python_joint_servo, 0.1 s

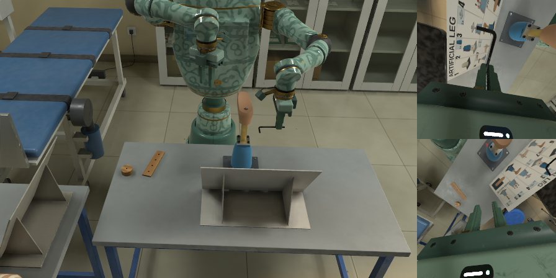R joints 123 12 -107 79 151 -102 126, 486 -31 1209, 1 2 -100, 54 84 2, 26. L joints 91 32 -82 71 124 -116 -11, 570 228 1085, 1 0 -100, -100 -3 -1, 4. Torso joints 404. Base. Camera 1638 -11 1868, -78 -1 -62, -2 100 1
right.servo_j([2.140, 0.201, -1.873, 1.372, 2.635, -1.778, 2.201])
right.gripper.move(0.026)
left.servo_j([1.584, 0.562, -1.429, 1.242, 2.160, -2.030, -0.193])
left.gripper.move(0.004)
torso.move(0.404)
base.move(0.000, 0.000, 0.000)

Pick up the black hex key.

right.servo_j([2.140, 0.205, -1.872, 1.376, 2.633, -1.775, 2.201])
left.servo_j([1.585, 0.560, -1.430, 1.242, 2.161, -2.031, -0.190])
left.gripper.move(0.000)
base.move(-0.004, 0.009, 0.084)
